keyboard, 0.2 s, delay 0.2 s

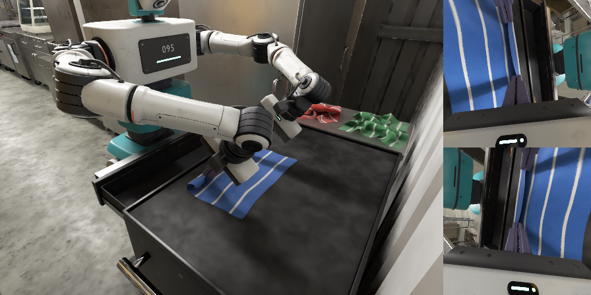R -31 393 507, -34 78 53, 62 61 -49, 2. L 71 393 638, -60 77 20, -62 -61 49, 2. Base. Camera 1382, 0 53 85, 100 0 0

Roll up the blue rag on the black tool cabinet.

R> d1 f1 x2 L> z3
